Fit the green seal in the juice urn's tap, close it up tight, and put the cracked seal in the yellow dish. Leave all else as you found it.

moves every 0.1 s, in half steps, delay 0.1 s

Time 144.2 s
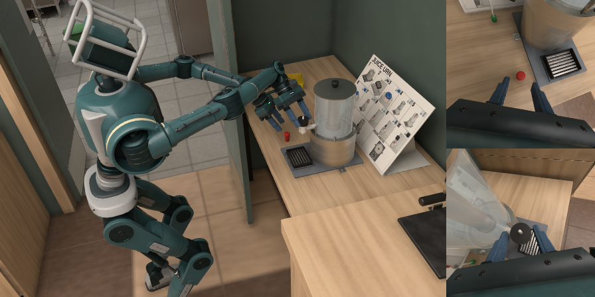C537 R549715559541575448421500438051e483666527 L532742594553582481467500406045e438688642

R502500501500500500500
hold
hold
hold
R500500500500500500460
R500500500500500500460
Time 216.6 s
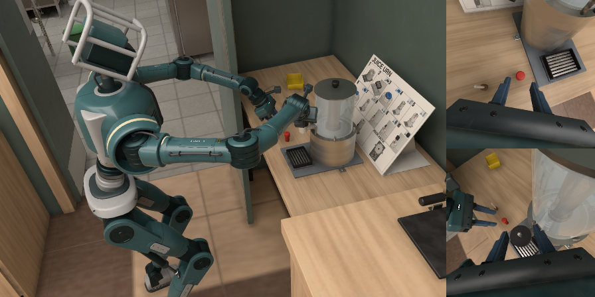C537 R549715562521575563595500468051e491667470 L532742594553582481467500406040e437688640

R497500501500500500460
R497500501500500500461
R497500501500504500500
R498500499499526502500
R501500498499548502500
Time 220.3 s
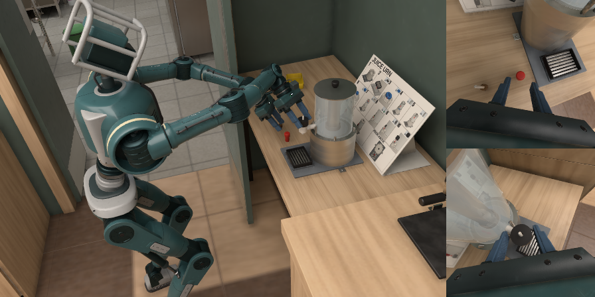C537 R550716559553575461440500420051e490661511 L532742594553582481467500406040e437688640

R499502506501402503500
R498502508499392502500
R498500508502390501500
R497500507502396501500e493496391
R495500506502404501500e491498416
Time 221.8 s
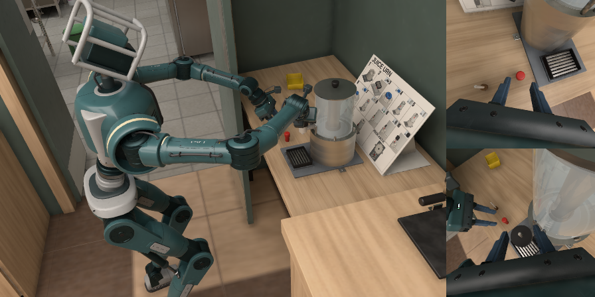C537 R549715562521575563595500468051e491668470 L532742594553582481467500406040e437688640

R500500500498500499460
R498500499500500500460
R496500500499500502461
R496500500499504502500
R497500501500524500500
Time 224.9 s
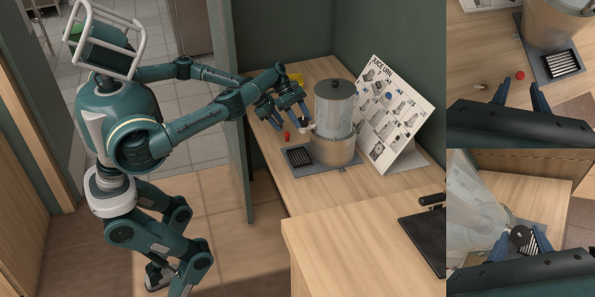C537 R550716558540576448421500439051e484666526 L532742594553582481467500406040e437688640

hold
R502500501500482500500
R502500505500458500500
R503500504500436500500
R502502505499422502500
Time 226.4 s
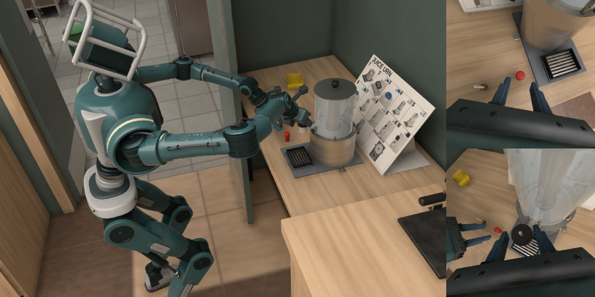C537 R549715562539576553581500441052e491661470 L532742594553582481467500406040e437688640

R496500503500438500500
R496502503502458501500
hold
R497498501501496498500
R500500500
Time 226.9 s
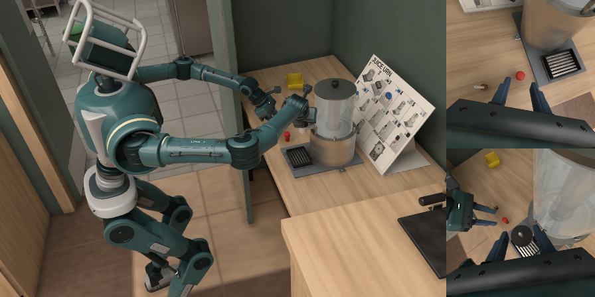C537 R549715562521575562595500468052e491667470 L532742594553582481467500406040e437688640

hold
R500502500500500500460
R500500500500500500460
R500500500500500500460
R495500502499500502490
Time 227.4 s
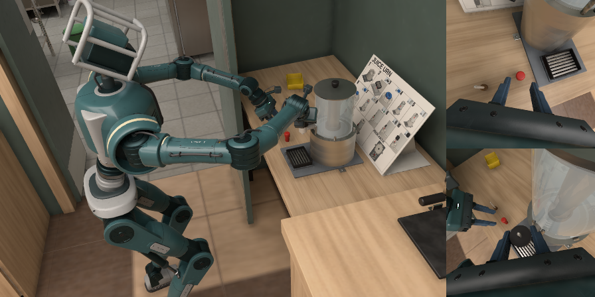C537 R549715562522575563595499468039e491667469 L532742594553582481467500406040e437688640

R495500502499502502490
R497500501499522502490
R498500499497548501500
R499502497499562502500
R499502497499562502500
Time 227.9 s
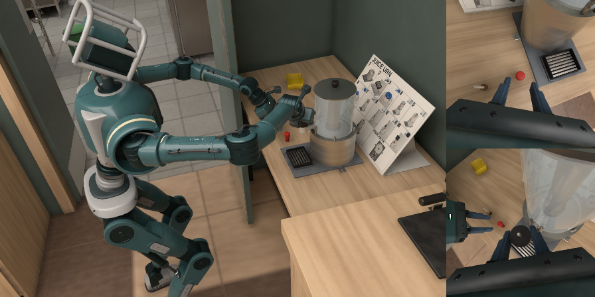C537 R550715562535575556585499447039e491663469 L532742594553582481467500406040e437688640

R499502497499562502500e503474528
R497502496499566502500
R497504496499580502500
R498504495499592502500
R498504495499604502500e503490612
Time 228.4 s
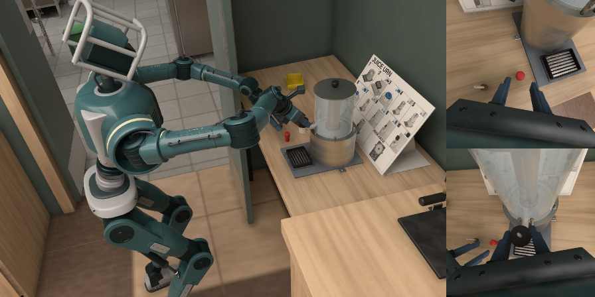C537 R551715561562575524536500407039e492656478 L532742594553582481467500406040e437688640

R497504492499610502500
R496502494498606499500
R495502496498596499500
R495502497498586499500
R496502498498574499500
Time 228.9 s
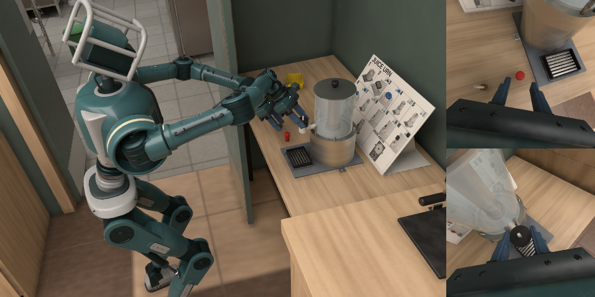C537 R550716559556576466448500414039e490658507 L532742594553582481467500406040e437688640

R497502501498560499500
R497502501500538500500
hold
hold
R500500500500500500500
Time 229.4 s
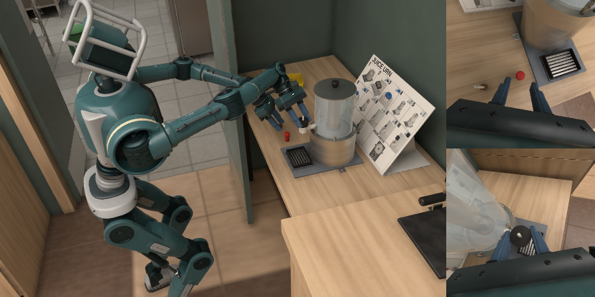C537 R550716558540576448421500439039e484666526 L532742594554582481467500406040e437688640

hold
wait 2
R500500500500500500514
R500500500500500500512
hold
hold
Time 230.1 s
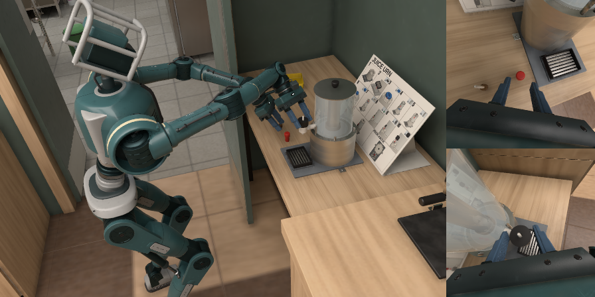C537 R550716558540576448421500439051e484666526 L532742594553582481467500406040e437688640

hold
R502500501500484500500
R502502505500460500500
R502502505500440500500
R502500505500424500500
R500500504499412502500
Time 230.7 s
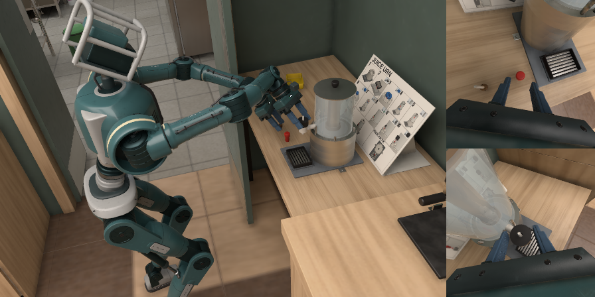C537 R550716559555575463444500417051e488661516 L532742594553582481467500406040e437688640

R499500506501400503500
R498502508501392503500
R496500509502392501500
R496502509502398501500e494498400
R497500507502410501500e491498425
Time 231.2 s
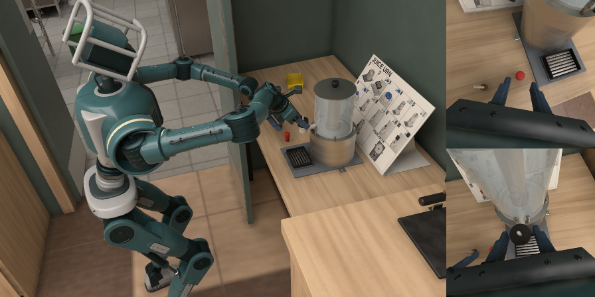C537 R550716561562576521532500405051e492656484 L532742594553582481467500406040e437688640

R497498505502424501500e492504450
R497500505500434500500
R498500504500438500500
R496500503500438500500
R497500501502436501500
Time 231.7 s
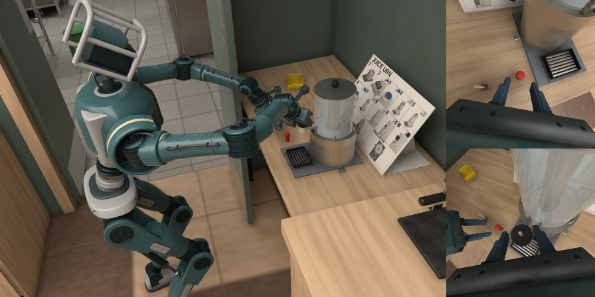C537 R549716562534576556586500449051e491661470 L532742594553582481467500406040e437688640

R496500503503452499500
hold
R497498501500494500500
hold
hold
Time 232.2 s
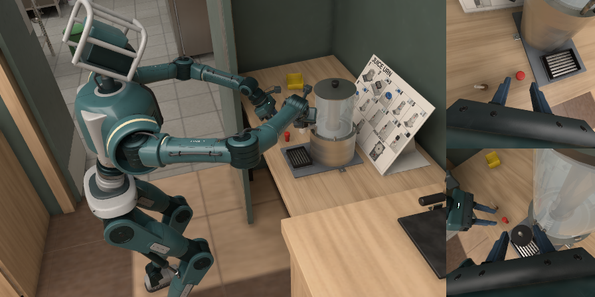C537 R549715562521575563595500468051e491667470 L532742594554582481467500406040e437688640

R500502500498500499460
R500502500498500499460
R499500502500500500460
R495500502500500500490
R496500503500500500490
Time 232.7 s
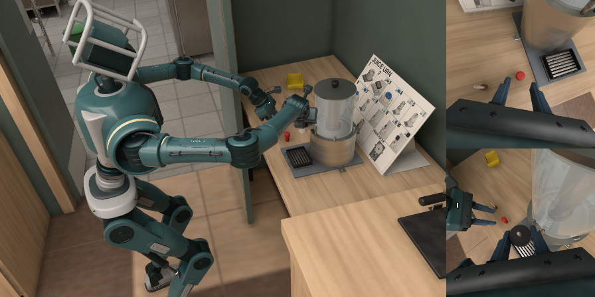C537 R549716562521576562595500468039e491666470 L532742594553582481467500406040e437688640

R497500501500518500490
R500500500500542500500
R500502500500558500500
R501502498500560500500
R499502497497560501500e501480521
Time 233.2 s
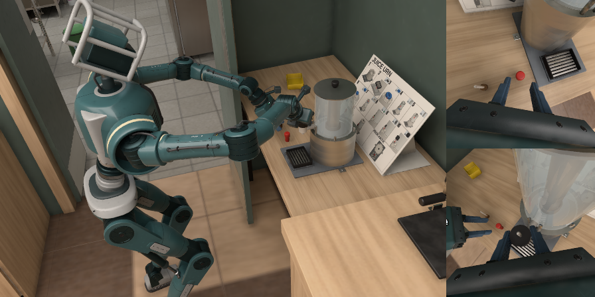C537 R550716562542575551577500436039e490657471 L532742594554582481467500406040e437688640

R499502497497562501500
R499502497498576499500e508500548
R500502496497588501500
R498502495497600501500
R499502493498610499500e501498626
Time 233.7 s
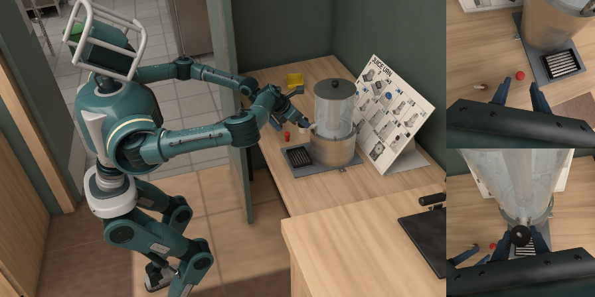C537 R551716560564576511516500401039e492657485 L532742594553582481467500406040e437688640

R497502492498610499500
R496502494498600499500
R495502496498592499500
R497502496498578499500
R496500498498564499500
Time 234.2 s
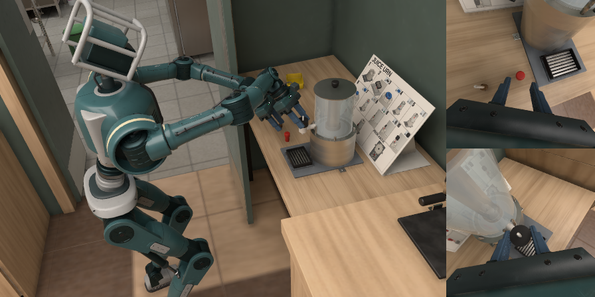C537 R550716559552576461440500420039e490661511 L532742594553582481467500406040e437688640

R497500501498546499500
R497500501
hold
R499500502497500501500
hold
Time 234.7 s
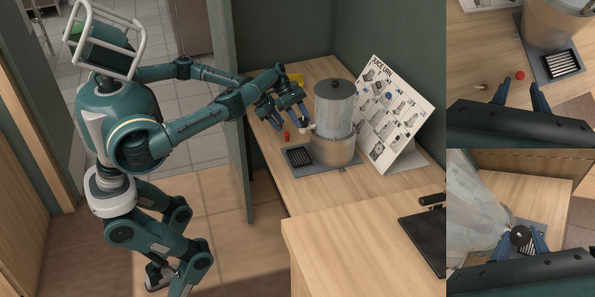C537 R550716558540576449421500439039e484666526 L532742594553582481467500406040e437688640

hold
hold
R500500500500500500500
hold
hold
hold
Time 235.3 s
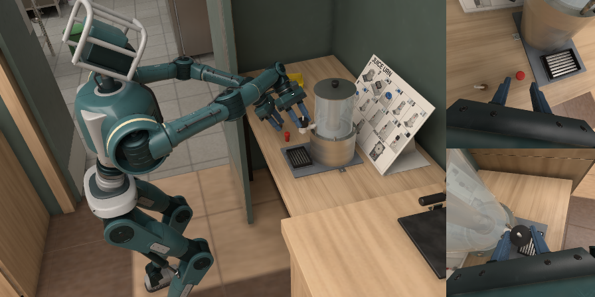C537 R550716558540576449421500439039e484666526 L532742594553582481467500406040e437688640

R499500502500500500514
R499500502500500500512
R500500500
hold
R503500499498490499500
R503500504497466501500
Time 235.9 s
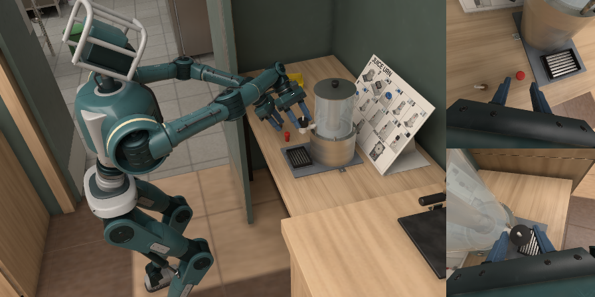C537 R550716558540576449421500438051e485666525 L532742594553582481467500406040e437688640

R503500504499442502500
R501500503500424500500
R500500504502414501500
R499502506501402503500
R498502508501392503500
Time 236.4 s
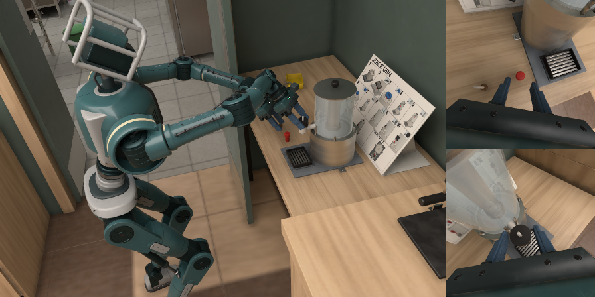C537 R550716559561575475463500407051e491659505 L532742594554582481467500406040e437688640

R497502507501392503500
R496500509502396501500e494498394
R496498509502406501500e491498421
R497498507502422501500e490500445
R498500504502434501500e495516463
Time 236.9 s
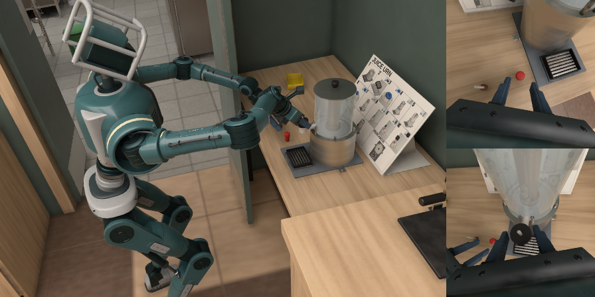C537 R549716561553576537558499419051e491657473 L532742594554582481467500406040e437688640

R498500504502438501500
R498500504500438500500
R498500504501436498500
R496500503501448498500
hold
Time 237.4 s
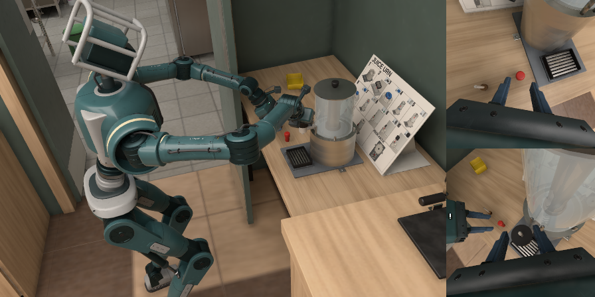C537 R549716562525576560592500462051e491666469 L532742594553582481467500406040e437688640

R497498501500492500500
hold
hold
hold
hold
